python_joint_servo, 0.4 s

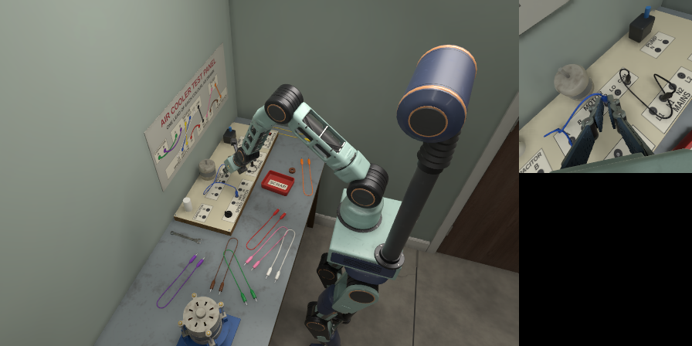R joints 8 49 -9 108 25 -13 -6, 616 -215 85, 51 -33 -80, -54 -84 0, 11. Torso joints 429. Base. Camera 89 813 1245, 24 -65 -72, -95 -32 -2
arm.servo_j([0.145, 0.854, -0.155, 1.893, 0.443, -0.234, -0.097])
arm.gripper.move(0.011)
torso.move(0.429)
base.move(0.000, 0.000, 0.000)

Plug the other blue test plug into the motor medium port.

arm.servo_j([0.203, 0.856, -0.099, 1.902, 0.404, -0.265, -0.083])
arm.gripper.move(0.000)
